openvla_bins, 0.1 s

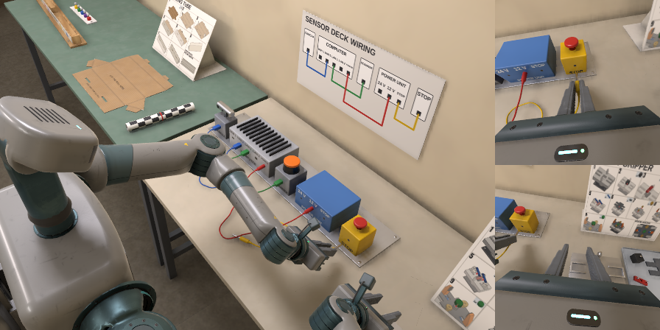R 325 334 1018, 63 16 76, 58 55 -60, 45. L 236 245 1252, 62 19 76, 58 54 -61, 11. Base. Camera 1100, -1 -74 -68

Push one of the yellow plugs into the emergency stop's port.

128 128 128 128 128 128 89 129 128 130 128 128 128 0 128 128 128
